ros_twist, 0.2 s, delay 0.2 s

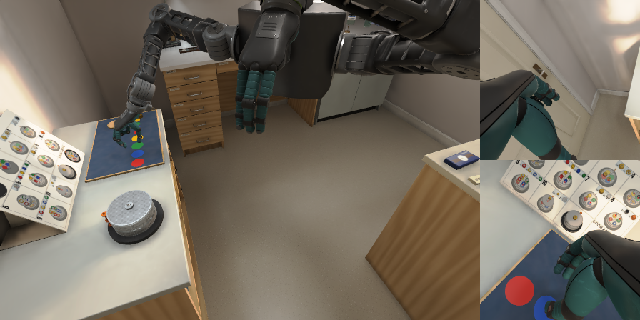R 338 -534 953, 3 1 -100, 76 -65 1, 40, tips 15 20 124, 24 74 125, 6 76 125, -10 40 66. L 520 81 1330, 0 0 -100, -100 0 0, 96, tips 15 12 123, 21 -106 124, 4 -106 125, -13 -107 122. Base. Camera 868 211 1537, -67 -32 -67, -40 91 -4

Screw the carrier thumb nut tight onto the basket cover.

right_twist: {linear: {x: -0.180, y: -0.153, z: -0.021}, angular: {x: -0.01, y: 0.04, z: 0.12}}
right_gripper: {position: 0.042}
right_thumb: {thumb_x: 0.000, thumb_y: 0.000, thumb_z: 0.000}
right_index: {index_x: 0.000, index_y: 0.000, index_z: 0.000}
right_middle: {middle_x: 0.000, middle_y: 0.000, middle_z: 0.000}
right_ring: {ring_x: 0.000, ring_y: 0.000, ring_z: 0.000}
left_twist: {linear: {x: 0.000, y: 0.000, z: 0.000}, angular: {x: 0.00, y: 0.00, z: 0.00}}
left_gripper: {position: 0.096}
left_thumb: {thumb_x: 0.000, thumb_y: 0.000, thumb_z: 0.000}
left_index: {index_x: 0.000, index_y: 0.000, index_z: 0.000}
left_middle: {middle_x: 0.000, middle_y: 0.000, middle_z: 0.000}
left_ring: {ring_x: 0.000, ring_y: 0.000, ring_z: 0.000}
cmd_vel: {linear: {x: 0.000, y: 0.000}, angular: {z: 0.00}}
